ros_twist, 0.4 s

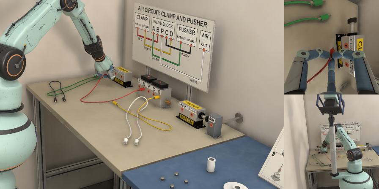R 605 346 45, 52 29 -80, 77 -56 30, 9, tips 0 -13 132, 9 5 132, -11 6 132. Base. Camera -369 -1399 671, 53 78 -34, 83 -55 4

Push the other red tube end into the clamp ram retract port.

twist: {linear: {x: -0.016, y: 0.015, z: 0.029}, angular: {x: -0.06, y: 0.04, z: -0.45}}
gripper: {position: 0.000}
thumb: {thumb_x: 0.000, thumb_y: 0.000, thumb_z: 0.000}
index: {index_x: 0.000, index_y: 0.000, index_z: 0.000}
middle: {middle_x: 0.000, middle_y: 0.000, middle_z: 0.000}
cmd_vel: {linear: {x: 0.000, y: 0.000}, angular: {z: 0.000}}
